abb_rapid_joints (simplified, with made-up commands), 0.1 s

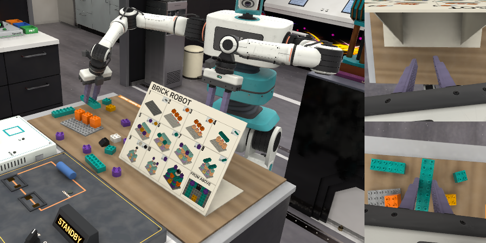R joints 105 76 -121 96 -107 88 131, 386 -562 72, -13 -38 -92, -95 32 0, 31. L joints 101 28 -92 108 -91 87 75, 451 70 187, 21 -2 -98, -9 -100 0, 41. Torso joints 398. Base. Camera 1528 542 748, -79 -43 -44, -51 86 6
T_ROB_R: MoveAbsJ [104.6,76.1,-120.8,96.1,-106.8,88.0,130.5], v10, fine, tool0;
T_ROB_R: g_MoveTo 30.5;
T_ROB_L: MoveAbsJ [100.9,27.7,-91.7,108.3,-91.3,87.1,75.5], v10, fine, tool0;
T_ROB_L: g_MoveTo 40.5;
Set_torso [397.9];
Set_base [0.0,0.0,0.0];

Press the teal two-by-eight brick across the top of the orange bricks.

T_ROB_R: MoveAbsJ [105.0,70.5,-118.6,94.4,-105.1,90.4,129.3], v300, fine, tool0;
T_ROB_R: g_MoveTo 14.5;
T_ROB_L: MoveAbsJ [100.9,27.7,-91.7,108.2,-91.3,87.1,75.4], v10, fine, tool0;
